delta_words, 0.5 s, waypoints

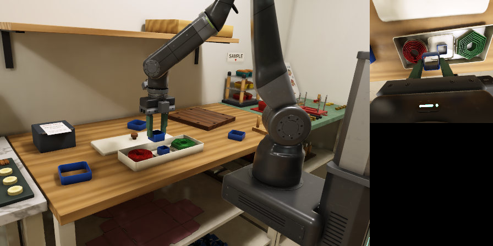R -76 312 871, 0 100 0, 77 0 64, 44. Base. Camera 1270, 2 30 95, 100 -6 0

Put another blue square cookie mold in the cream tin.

R right 23 down 18 away 31 ccw 2 close 3 B500500500
